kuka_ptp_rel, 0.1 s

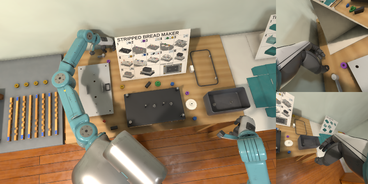R joints 118 44 -51 102 79 -115 51, 500 -240 371, 0 0 -100, 100 0 0, 34, tips 15 22 124, 21 71 126, 4 71 125. L joints 85 71 -68 57 110 -65 -49, 565 552 68, 0 0 -100, -88 48 0, 34, tips 15 -23 124, 23 -71 125, 6 -71 125. Torso joints 209. Base. Camera 163 -5 1195, 25 20 -95, 62 -78 0

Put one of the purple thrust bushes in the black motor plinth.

R: PTP_REL {A1 -0.01, A2 -0.03, A3 -0.03, A4 -0.06, A5 -0.04, A6 0.03, A7 -0.03}
R: GRIP(34.6)
L: PTP_REL {A1 -1.11, A2 1.69, A3 -0.02, A4 2.94, A5 0.32, A6 1.22, A7 1.02}
L: GRIP(34.2)
